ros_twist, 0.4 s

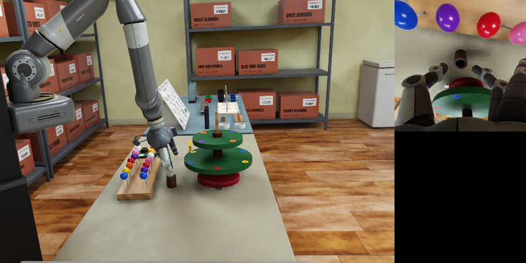R 431 -227 75, 16 -13 -98, 62 79 0, 56, tips 0 -41 176, 30 125 157, 0 38 178, -30 125 157. Base. Camera -308 -1205 580, 65 71 -28, 73 -68 -4

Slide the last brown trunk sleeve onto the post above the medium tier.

twist: {linear: {x: 0.000, y: -0.002, z: -0.066}, angular: {x: 0.00, y: -0.02, z: 0.00}}
gripper: {position: 0.042}
thumb: {thumb_x: 0.000, thumb_y: 0.011, thumb_z: 0.000}
index: {index_x: 0.000, index_y: 0.000, index_z: 0.000}
middle: {middle_x: 0.000, middle_y: -0.009, middle_z: 0.000}
ring: {ring_x: 0.000, ring_y: 0.000, ring_z: 0.000}
cmd_vel: {linear: {x: 0.000, y: 0.000}, angular: {z: 0.000}}
